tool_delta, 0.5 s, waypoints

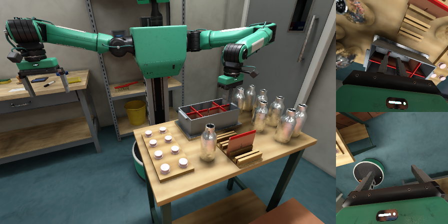R -469 209 584, 0 100 0, -96 0 -28, 110. L 262 315 668, 0 100 0, -85 0 -53, 24. Base. Camera 466, -2 48 88, 100 4 0

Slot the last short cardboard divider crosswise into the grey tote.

R500500500 L567529498500500425500 B500500500
